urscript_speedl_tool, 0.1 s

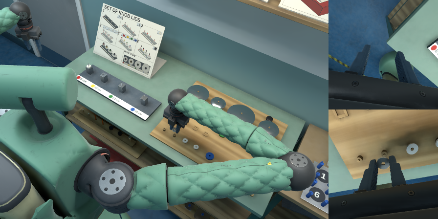R 91 1055 754, 0 100 0, 82 0 -57, 23. L -643 940 1172, 0 100 0, 99 0 -11, 48. Base. Camera 1124, 3 77 64, 100 -4 0

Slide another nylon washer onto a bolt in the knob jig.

speedl(in_tool([0.036, -0.116, -0.164, 0.00, 0.00, 0.00]), a=5) # right
rq_move(255) # right
speedl(in_tool([0.000, 0.000, 0.000, 0.00, 0.00, 0.00]), a=5) # left
rq_move(143) # left
set_base([0.000, 0.000, 0.00])
